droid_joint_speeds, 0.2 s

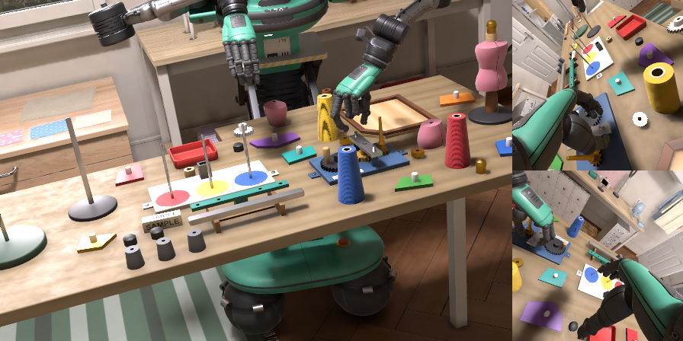R joints 89 51 -70 129 57 -92 72, 452 -95 205, 1 -1 -100, 100 0 1, 96, tips 15 -12 123, 21 106 124, 4 106 125, -13 107 122, -28 104 102. L joints 87 41 -84 82 104 -57 -39, 560 112 80, -1 -1 -100, -30 96 0, 37, tips 15 -21 125, 23 -72 125, 6 -72 125, -10 -40 66, -21 -39 60. Torso joints 225. Camera 2001 -187 671, -91 4 -42, 11 98 -14

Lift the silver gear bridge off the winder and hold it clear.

[0.00, -0.01, 0.00, 0.00, 0.00, 0.00, 0.00, 0.00, 0.000, 0.000, 0.000, 0.000, 0.000, 0.000, 0.000, 0.000, 0.000, 0.000, 0.000, 0.000, 0.000, 0.000, 0.000, 0.01, -0.41, 0.18, -0.85, 0.31, -0.44, -0.80, 0.62, 0.000, 0.000, 0.000, 0.000, 0.000, 0.000, 0.000, 0.000, 0.000, 0.000, 0.000, 0.000, 0.000, 0.000, 0.000, 0.000]
